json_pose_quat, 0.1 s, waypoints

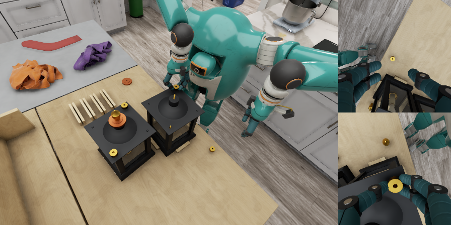R 333 -35 225, -2 0 -100, -80 60 2, 15, tips 0 -17 144, 12 16 147, -12 14 147. L 390 276 265, 0 0 -100, 99 10 0, 45, tips 0 31 145, 12 -30 147, -12 -31 147. Base. Camera 827 197 770, -53 -27 -80, -53 85 7
{"right": {"position": [0.333, -0.035, 0.225], "rotation": [0.011, 0.445, -0.896, -0.006], "gripper": 0.015, "thumb": [0.000, -0.017, 0.144], "index": [0.012, 0.016, 0.147], "middle": [-0.012, 0.014, 0.147]}, "left": {"position": [0.390, 0.276, 0.265], "rotation": [0.001, -0.670, -0.743, 0.001], "gripper": 0.045, "thumb": [0.000, 0.031, 0.145], "index": [0.012, -0.030, 0.147], "middle": [-0.012, -0.031, 0.147]}, "base": [0.000, 0.000, 0.000]}

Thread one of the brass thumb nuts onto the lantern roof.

{"right": {"position": [0.333, -0.037, 0.225], "rotation": [0.008, 0.230, -0.973, -0.008], "gripper": 0.000, "thumb": [0.000, 0.001, 0.136], "index": [0.012, -0.002, 0.140], "middle": [-0.012, -0.002, 0.139]}, "left": {"position": [0.391, 0.275, 0.268], "rotation": [-0.001, -0.669, -0.743, -0.001], "gripper": 0.044, "thumb": [0.000, 0.032, 0.145]}}
